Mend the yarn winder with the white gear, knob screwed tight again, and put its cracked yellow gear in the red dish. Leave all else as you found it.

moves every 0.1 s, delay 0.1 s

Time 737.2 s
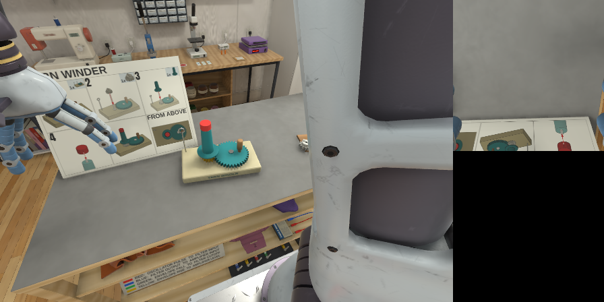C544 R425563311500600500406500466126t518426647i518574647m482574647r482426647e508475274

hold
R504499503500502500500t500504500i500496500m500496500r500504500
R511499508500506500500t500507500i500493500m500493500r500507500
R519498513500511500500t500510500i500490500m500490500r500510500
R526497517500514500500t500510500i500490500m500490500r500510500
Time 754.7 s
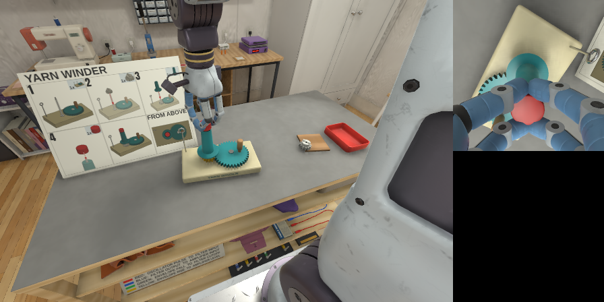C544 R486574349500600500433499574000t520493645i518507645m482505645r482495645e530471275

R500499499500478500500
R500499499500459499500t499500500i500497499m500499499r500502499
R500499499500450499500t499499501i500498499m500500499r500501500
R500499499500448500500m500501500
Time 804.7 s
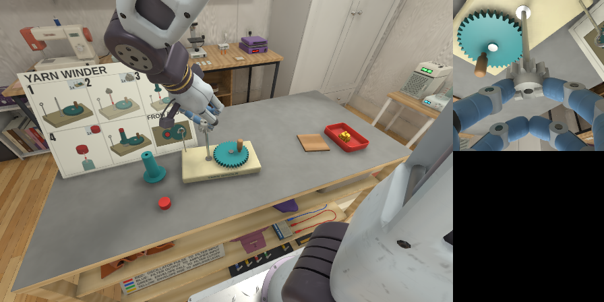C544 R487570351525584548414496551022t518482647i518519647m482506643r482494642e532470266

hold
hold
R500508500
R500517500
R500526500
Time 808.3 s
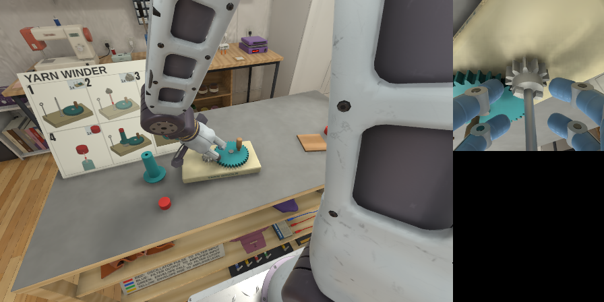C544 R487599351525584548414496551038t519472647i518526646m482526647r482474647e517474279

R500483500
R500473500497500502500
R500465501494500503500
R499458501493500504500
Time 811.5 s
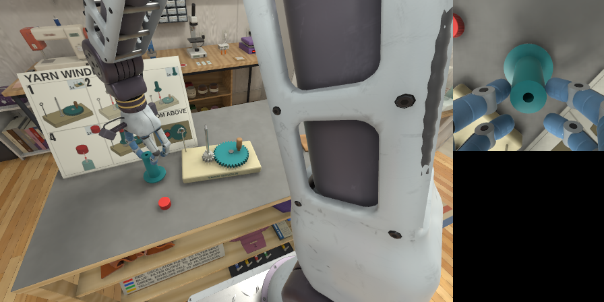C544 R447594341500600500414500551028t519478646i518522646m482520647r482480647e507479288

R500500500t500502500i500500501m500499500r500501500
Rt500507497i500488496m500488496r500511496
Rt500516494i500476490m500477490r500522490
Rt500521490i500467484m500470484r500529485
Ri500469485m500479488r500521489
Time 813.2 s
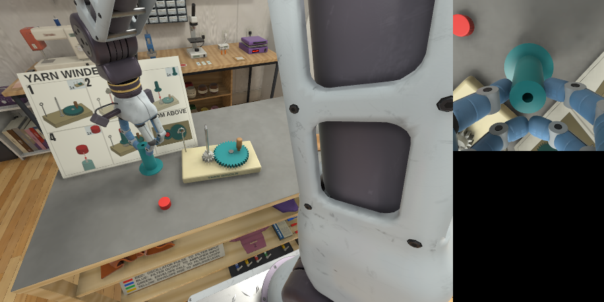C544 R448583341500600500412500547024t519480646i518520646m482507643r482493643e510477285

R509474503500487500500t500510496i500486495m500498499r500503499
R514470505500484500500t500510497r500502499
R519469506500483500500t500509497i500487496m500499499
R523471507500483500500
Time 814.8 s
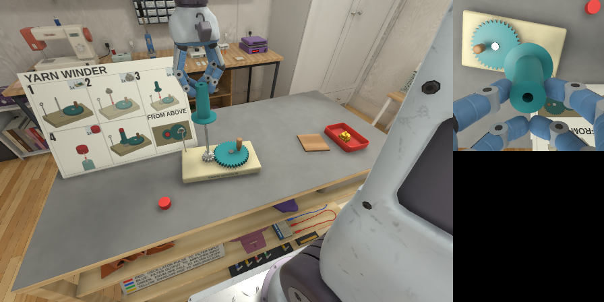C544 R484550353499600500408499461024t519480646i518520646m482507643r482493643e532471272

hold
hold
R499506501
R499512501
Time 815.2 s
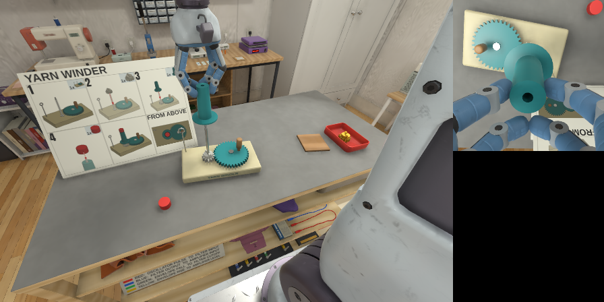C544 R484552353499600500408499462024t519480646i518520646m482507643r482493643e531471273

R499512500
R500508500
R500507500
R500507500
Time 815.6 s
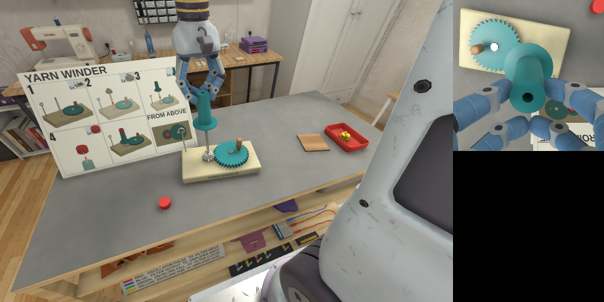C544 R484556353499600500408499462024t519480646i518520646m482507643r482493643e531471274

R500507500
R500507500
R500507500
R500505500
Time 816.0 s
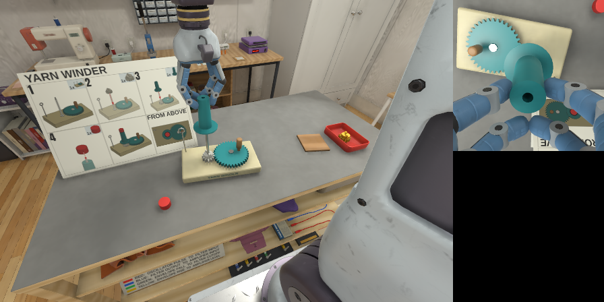C544 R484559353499600500408499462024t519480646i518520646m482507643r482493643e530471274

R500503500
hold
hold
hold
R500506500
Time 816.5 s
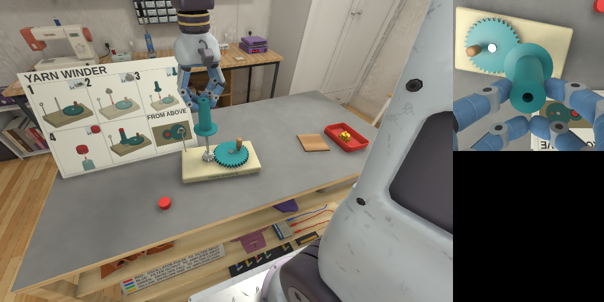C544 R484560353499600500408499462024t519480646i518520646m482507643r482493643e530471274

R500514500
R500523500
R500529500
R500532499
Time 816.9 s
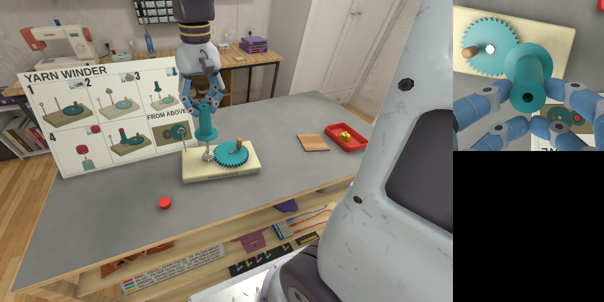C544 R484567353499600500408499462024t519480646i518520646m482507643r482493643e529472277

R500530499
R500525500
R500518500500499500500
R499510500500496500500
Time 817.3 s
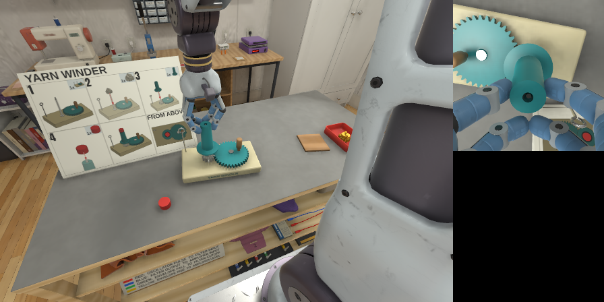C544 R484579353499600500408499462024t519480646i518520646m482507643r482493643e527472281

R499504500501492500500
R499501499501490500500
R498501499500489500500t500509497i500486496m500498499r500502499
R498501499500488500500t500510497i500486495m500497498
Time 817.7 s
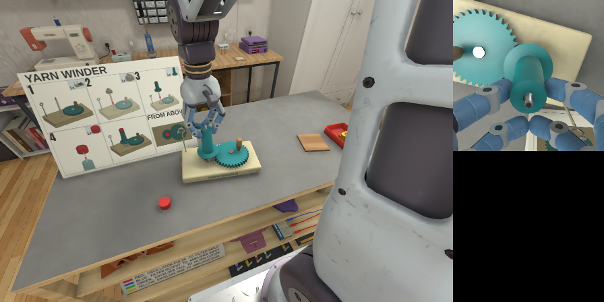C544 R484581353500600500413500451024t519481646i518520646m482507643r482493643e526473281

R499501499500489500500i500485495m500496498r500503498
R499501500500493500500
hold
R500501500
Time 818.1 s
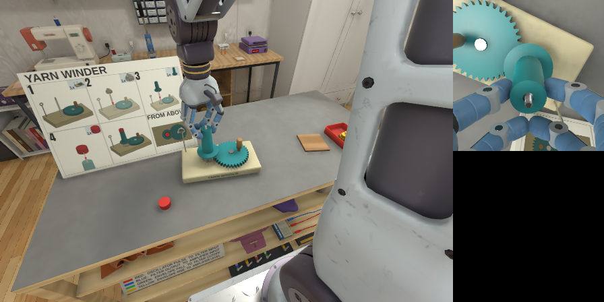C544 R483581352500600500420500440024t519481646i518520646m482506643r482493643e526473281

hold
Rt500508497i500489496m500498499r500502499
Rt500503499i500496499m500499500r500501500
Rt500499500i500501500m500501500r500499500
hold
Rt500499500m500501500r500499500
Rt500499500i500501500m500501500r500499500
Rt500497500i500503500m500503500r500497500
Rt500493500i500507500m500511502r500489502
Rm500516503r500485503
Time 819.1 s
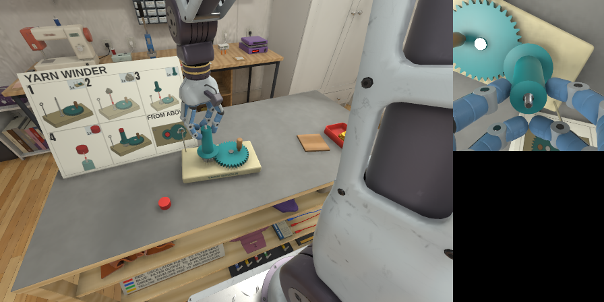C544 R483581352500600500420500440031t519477646i518524647m482509643r482490643e526473281

Rt500497500i500503500m500515503r500486503
Rr500490502
Ri500499500m500505501
hold
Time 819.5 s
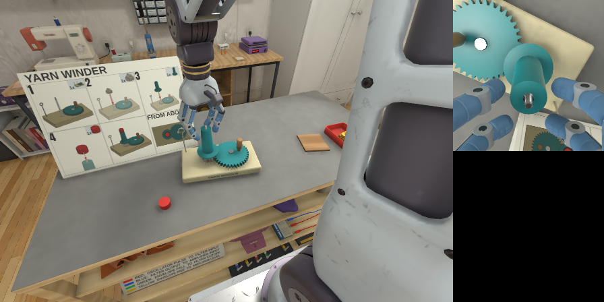C544 R483581352500600500420500440040t519473646i518528647m482525646r482475646e526473281

Ri500499500m500502500
hold
Rm500501500r500499500
hold
R500499500
R500491500
R500480499
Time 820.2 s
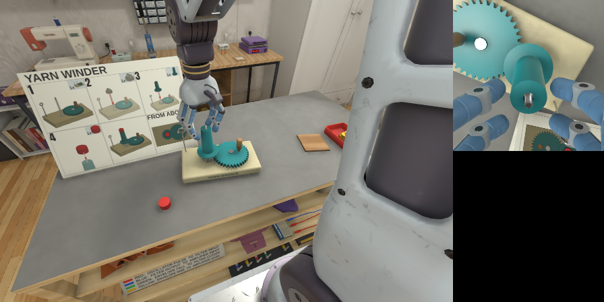C544 R483579352500600500420500440039t519473646i518527647m482527646r482473646e527472280

R499470498500499500500
R496467494500497500500
R486480482500496500500
R476499469499495500500
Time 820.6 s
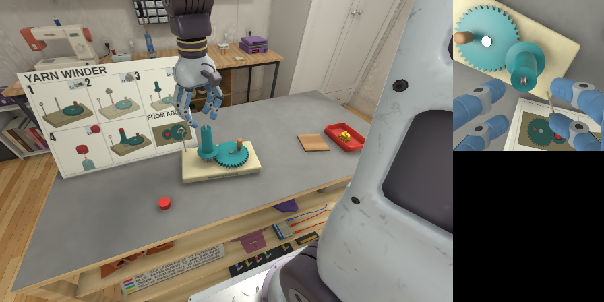C544 R481568349499600500422500437039t519473646i518527647m482527646r482473646e529471274

R473518464499495500500
R475530466500495500500
R476537468500495500500
R477539469499495500500
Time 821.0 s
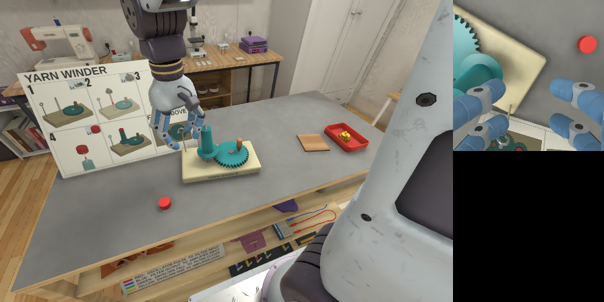C544 R469579334500600500427500432039t519473646i518527647m482527646r482473646e526471273

R477538469499495501500
R477537470500495501500
R480533473500495500500
R483529477500496500500
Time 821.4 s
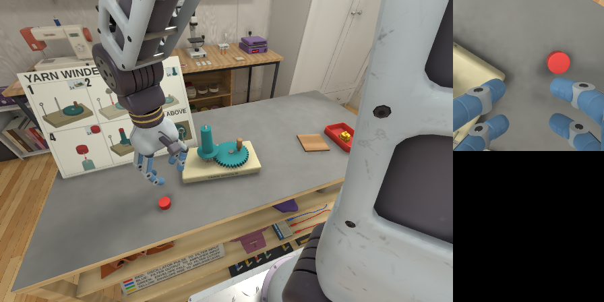C544 R460595321501600500433500426039t519473646i518527647m482527646r482473646e518473276

R487522483500497501500
R491516488499497501500
R495508494
hold
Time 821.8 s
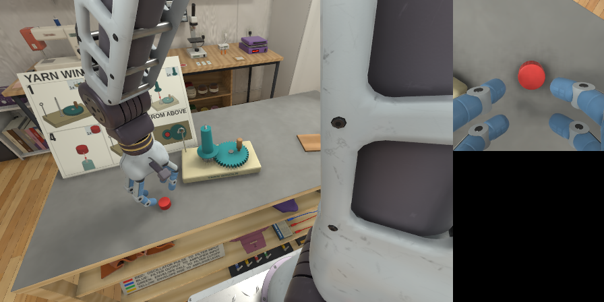C544 R456602315500600500435500424039t519473646i518527647m482527646r482473646e513474277

hold
hold
R500506499
R500512499
R500516500
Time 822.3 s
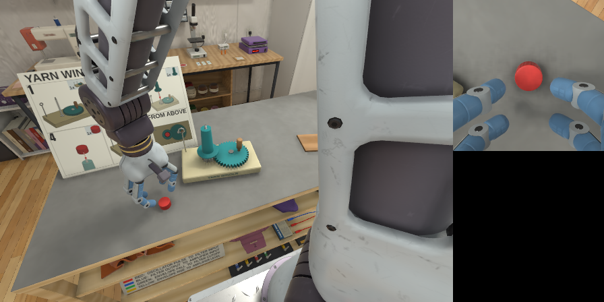C544 R456604315500600499435499424039t519473646i518527647m482527646r482473646e511475278

R500516500t500501500i500498500m500499500r500501500
R500514500t500505500i500495500m500496500r500505500
R500510500r500508500
R500505500t500505500i500495500m500496500r500504500
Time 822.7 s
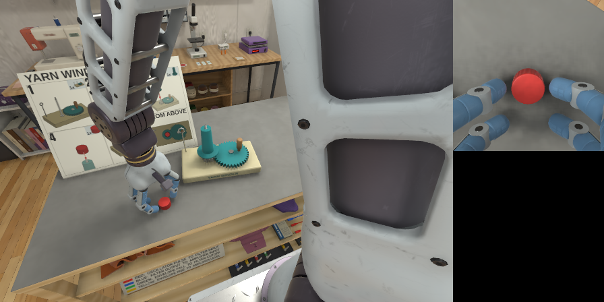C544 R456610315500600499435499424033t519475646i518525647m482525646r482475646e508476281

Rt500505500i500495500m500496500r500504500
Rt500505500i500495500m500496500r500504500
Rt499500500i500500499m500496500
Rt500503499i500495498m500497499r500503499
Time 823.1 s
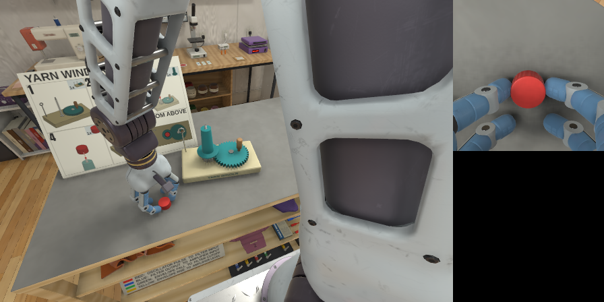C544 R456611315500600499435499424026t519479647i518522647m482520646r482481646e507477281

Rt500509497i500487496m500490497r500509497
Rt500514495i500480493m500484493r500516493
R500494500t500514495i500480493m500485494r500515494
R500487500t500516494i500479492m500489495r500511495
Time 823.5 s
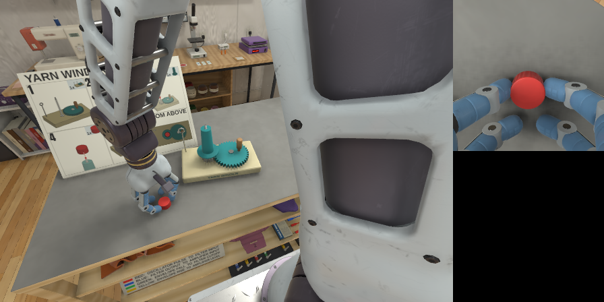C544 R456611315500600499435499424024t519480646i518520646m482508642r482493642e508476281

R500480500m500494498r500506498
R500478500
R500486500t500511497i500485496m500500501r500500501
Rt500507498i500490497m500505502r500495502
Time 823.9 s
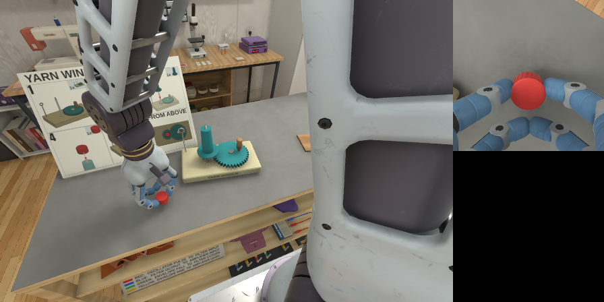C544 R456603315500600499435499424023t519481646i518520646m482507642r482494642e513474277

R500500500i500490497
Rt500506498i500491498m500505502r500495502
R500499501i500492498m500504502r500496502
R503494505500496500500i500491498m500502501r500498501
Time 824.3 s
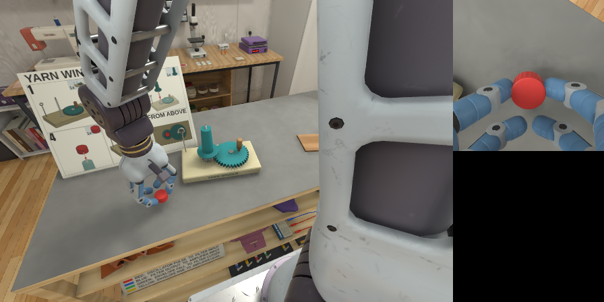C544 R456602315500600499435499424024t519481647i518521647m482512644r482489644e513474277

R508488509500491500500i500490497
R512483513500487500500
R513479516501484500500
R514477518501483499500
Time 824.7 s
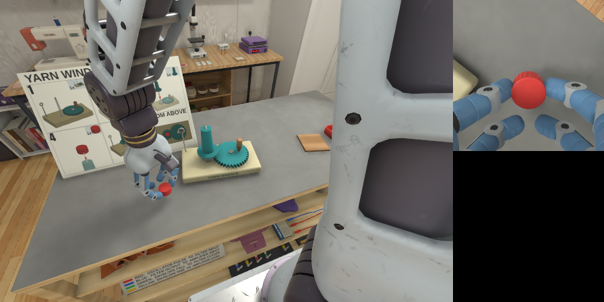C544 R459597320500600499447499415024t519481647i518521647m482513645r482488645e519473276

R515477518500483499500
R515478518500483500500i500489497m500499500r500501500
R515477518500483500500
R515477518500483499500t500507497m500498499r500502499
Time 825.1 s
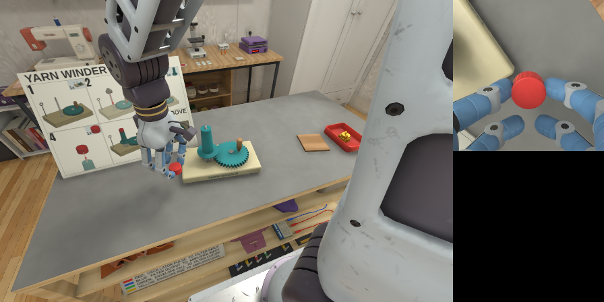C544 R466587327499600500471500404024t519480647i518521647m482513645r482488645e524472274

R515477518501483499500i499488496
R515477518501483500500i499489496
R515478518500483500500t500509497i499487496m500498499r500502499
R516478518500483499500t500510497i499485495m500496499r500504499
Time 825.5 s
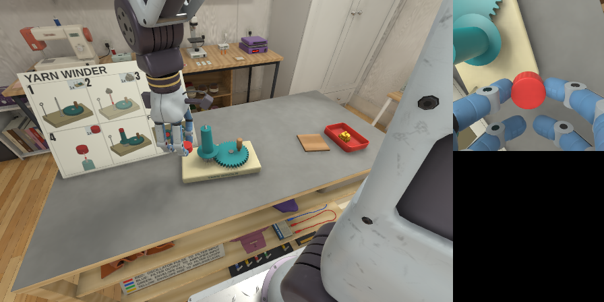C544 R472576335500600500497500400024t519480646i518520647m482511644r482490644e529471272

R516479519500483499500t500508498i499488497m500499500r500501500
R516481520500483500500i499489497m500501501r500499501
R515485519500484500500t500507498i499490497m500503501r500497501
R512493514501487500500i499491497m500503501r500497501
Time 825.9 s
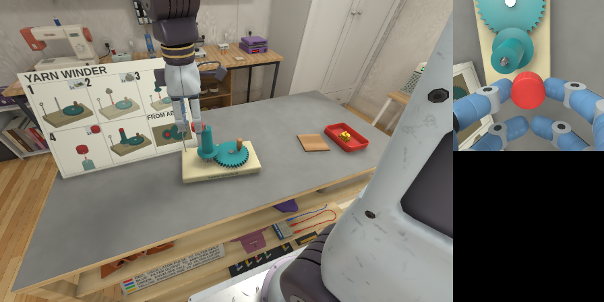C544 R479568344500600500522500402024t519480647i518520647m482510644r482491644e530471272

R508501510501491499500t500506498i499492498m500504501r500496501
R504503505500495499500t500505498i499493498
Ri499492498
Rt500506498i499491497m500501500r500499500
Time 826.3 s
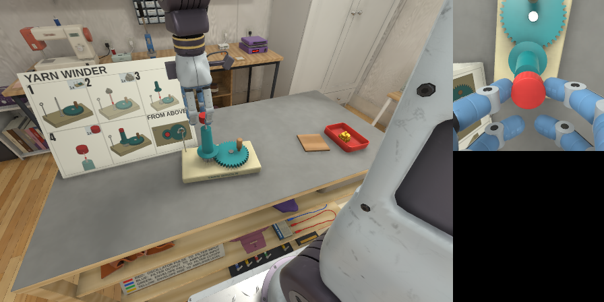C544 R482567347500600500534500406025t519480647i518521647m482514645r482488645e530471273

R500500500t500507498i499489497m500498499r500502499
R500501500t500508498i499489496m500497499r500503499
R500505500i499489496
R500510500
R500510500
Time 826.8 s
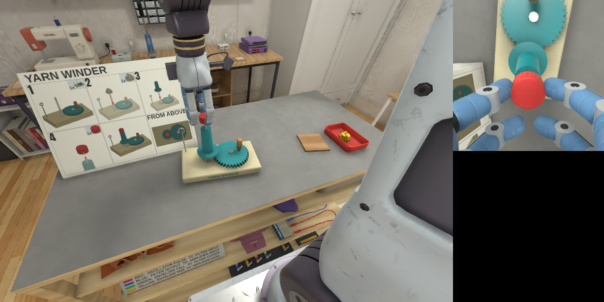C544 R482570347500600500533500406024t519480647i518520647m482511644r482490644e530471274

R500506500i499490497m500501500r500499500
R500504500t500507498i499491498
R500505500t500506498i499492498m500502501r500498501
R500505500i499492498
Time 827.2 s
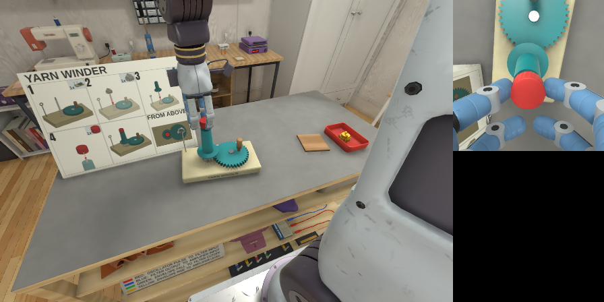C544 R482572347500600500533500406024t519480647i518521647m482512644r482489644e529471275

R500504500i499491497
Ri499492497
Rt500507497i499491497m500499499r500501499
Rt500508497i499490497m500498499r500502499
Ri499491497r500501499
R500500500500502500500t500509497i499489496m500498499r500502499
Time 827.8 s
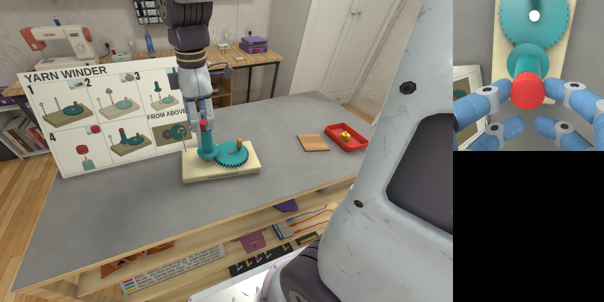C544 R482573347500600500533500406024t519480647i518520647m482512644r482489644e529471275

R500500501500508500500t500510497i499487496m500496499r500504499
R500500502500515500500i499488496m500497499r500503499
R499500502500519500500i499488497
R499501502500520500500t500509497i499489497m500501500r500499500
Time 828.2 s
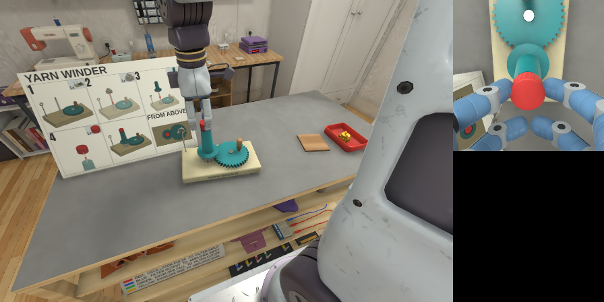C544 R482573348501600500515500401023t519480647i518520646m482509643r482492643e529471275

R500501502500520500500t500508497i499490497m500502501r500498501
R500500503500520501500t500509497i499489496m500501500r500499500
R500500503500520501500t500510497i499488496m500499500r500501500
R500501503500520500500t500509497i499489497m500501500r500499500
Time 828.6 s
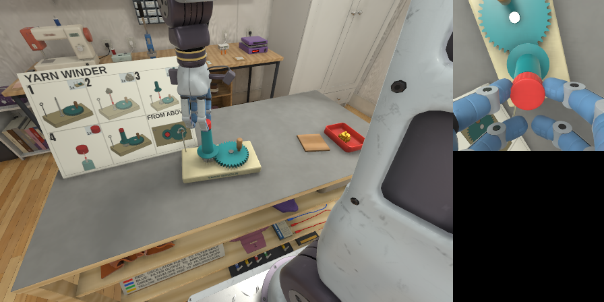C544 R482573349500600500485500401023t519480647i518520647m482510643r482491643e528471276

R501501502500520500500t500507498i499491498m500502501r500498501
R501500502500519500500t500508498i499490497m500502501r500498501
R501500502500519500500t500509497i499489496m500499500r500501500
R501501503500520500500t500510497i499487496m500497499r500503499
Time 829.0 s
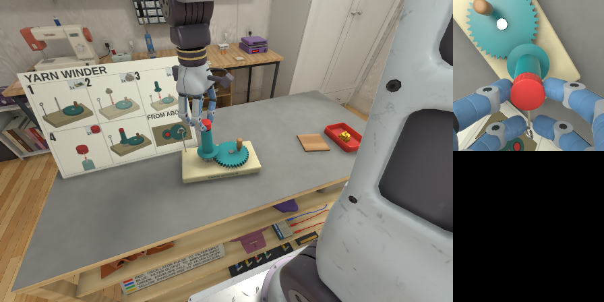C544 R483573350500600500453500412023t518480647i518520647m482511644r482490644e528472277

R501501503500520500500t500509497i499490497m500499500r500501500
R501500502500519500500t500506498i499493498m500503501r500497501
R502500502500519500500i499492498
R502501502500520500500t500507498i499492498
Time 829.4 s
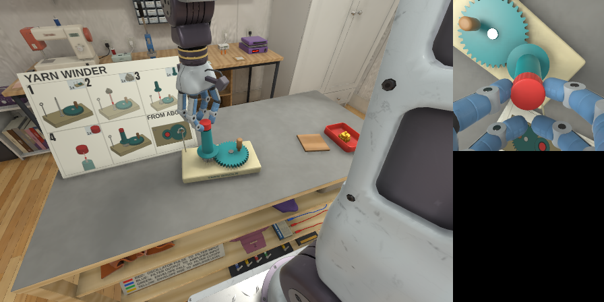C544 R483573351500600500432500426024t518480647i518520647m482512644r482489644e528472278

R502501502500520500500t500505498i498494498m500503501r500497501
R502500502500520500500t500506498i498493498m500502500r500499500
R502501502501519500500t500507497i498490497m500499499r500501499
R502501502501519500500t500507498i498490497m500498499r500502499
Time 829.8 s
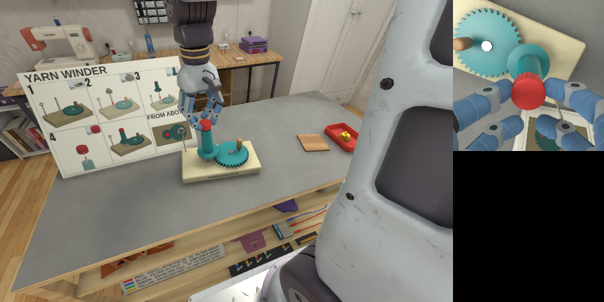C544 R484573352500600500414500450024t518481647i518520647m482514644r482488644e528472278

R503500501500520500500t500509497i498487496m500495499r500504499
R503500501500520500500t500511496i498483494m500493497r500507497
R503500501500519500500t500513495i498481493m500491496r500509496
R503500501500519500500t500508497i498488496m500501500r500499500
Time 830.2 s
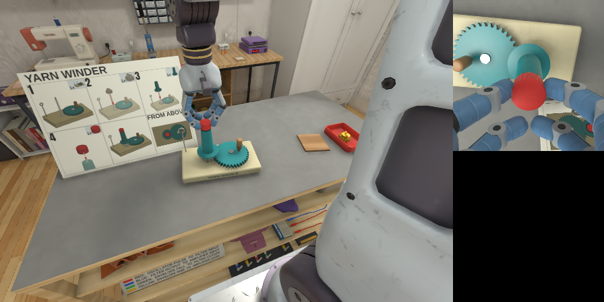C544 R485573352500600500403500477023t518481646i518520647m482507642r482494642e528472278

R503500501500520500500t500507498i498489497m500504502
R503500501500520500500i498487496m500502501r500498501
R503500501500519500500t500509497i498485495m500499500r500501500
R503500500500519500500t500510497i498484495m500496499r500503499
